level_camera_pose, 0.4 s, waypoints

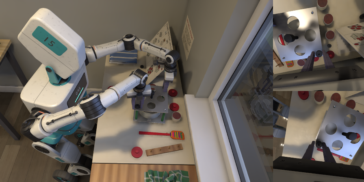R 52 1019 694, 0 100 0, 99 0 15, 35. L 229 1020 845, 0 100 0, 8 0 100, 35. Base. Camera 1172, 4 78 62, 100 -5 0
R513755424500600500599500515035 L557755461500600500508500600035 B500500500

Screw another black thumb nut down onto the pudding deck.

R513755424500600500549500587035 L557755461500600500427500568035
